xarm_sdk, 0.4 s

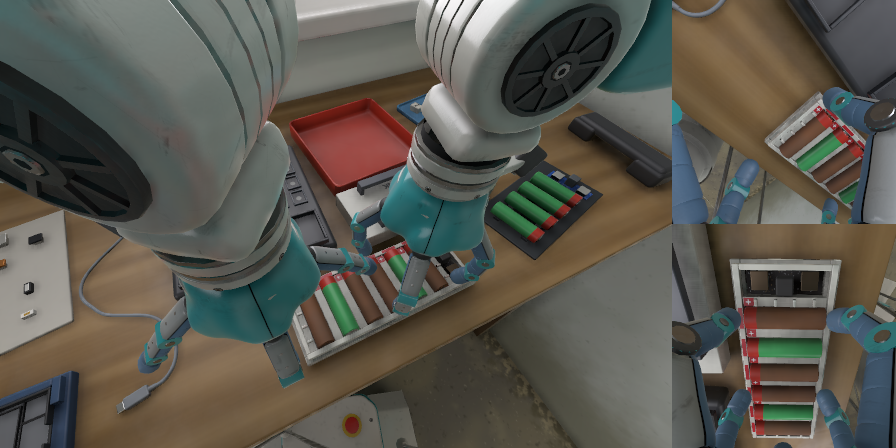R 291 -105 43, 1 0 -100, -90 44 -1, 84, tips 0 -49 123, 49 0 123, 0 48 123, -48 0 123. L 244 35 63, 5 2 -100, 95 32 6, 71, tips 0 46 123, 94 0 110, 0 -39 123, -93 0 111. Base. Head -7 53. Camera 150 -9 311, 59 -7 -80, -12 -99 0
right.set_servo_cartesian([290.9, -104.8, 43.3, -179.6, 0.2, -116.1])
right.set_gripper_position(567)
right.move_thumb(0.0, -49.0, 123.4)
right.move_index(48.5, 0.0, 123.0)
right.move_middle(0.0, 48.4, 123.1)
right.move_ring(-48.3, 0.0, 122.9)
left.set_servo_cartesian([244.3, 35.4, 63.3, 176.7, 0.0, 108.7])
left.set_gripper_position(476)
left.move_thumb(0.0, 45.5, 123.3)
left.move_index(94.0, 0.0, 110.2)
left.move_middle(0.0, -38.5, 122.7)
left.move_ring(-93.2, 0.0, 110.9)
base.move(0.0, 0.0, 0.0)
head.move(-6.8, 53.3)

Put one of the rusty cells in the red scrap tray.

right.set_servo_cartesian([290.5, -104.6, 35.6, -179.7, 0.2, -116.6])
right.set_gripper_position(574)
right.move_thumb(0.0, -49.5, 123.4)
right.move_index(49.5, 0.0, 123.0)
right.move_middle(0.0, 49.4, 123.0)
right.move_ring(-49.3, 0.0, 122.8)
left.set_servo_cartesian([247.1, 22.1, 57.5, 175.7, -0.1, 108.8])
left.move_thumb(0.0, 41.7, 123.1)
left.move_index(96.0, 0.0, 108.2)
left.move_middle(0.0, -42.0, 122.9)
left.move_ring(-96.2, 0.0, 108.9)
base.move(0.1, 0.0, 0.0)
